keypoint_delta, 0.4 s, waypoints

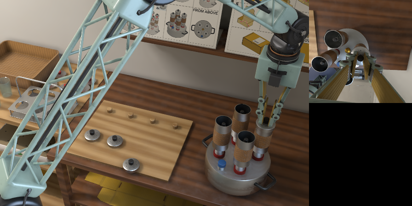R 364 861 948, 0 100 0, 90 0 -43, 18. Camera 1145, 0 64 76, 100 0 0

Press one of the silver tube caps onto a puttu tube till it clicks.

R501487499507500498489501506
